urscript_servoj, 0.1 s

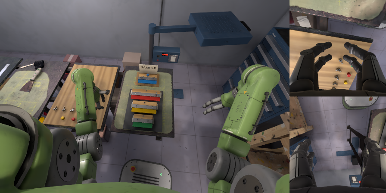R joints 18 -31 95 52 111 158 3, 433 -311 204, 0 0 -100, 0 100 0, 126, tips 18 -74 147, 18 74 147, -18 74 147, -18 -74 147. L joints 24 -28 77 54 47 -129 35, 428 349 85, 0 -1 -100, -98 -21 0, 30, tips 19 23 147, 18 -23 147, -18 -23 146, -18 23 147. Torso joints 750. Base. Camera 100 12 783, 52 9 -85, 17 -99 0
servoj([0.3112, -0.5412, 1.6659, 0.9075, 1.9393, 2.7599, 0.0576]) # right
rq_move(0) # right
set_thumb([0.018, -0.074, 0.147]) # right
set_index([0.018, 0.074, 0.147]) # right
set_middle([-0.018, 0.074, 0.147]) # right
set_ring([-0.018, -0.074, 0.147]) # right
servoj([0.4170, -0.4812, 1.3379, 0.9367, 0.8157, -2.2474, 0.6064]) # left
rq_move(195) # left
set_thumb([0.019, 0.023, 0.147]) # left
set_index([0.018, -0.023, 0.147]) # left
set_middle([-0.018, -0.023, 0.146]) # left
set_ring([-0.018, 0.023, 0.147]) # left
set_torso([0.750])
set_base([0.000, 0.000, 0.0000])

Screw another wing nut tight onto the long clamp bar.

servoj([0.5113, -0.4800, 1.3460, 0.8940, 0.7708, -2.1916, 0.8046]) # left
rq_move(196) # left
set_middle([-0.018, -0.023, 0.147]) # left
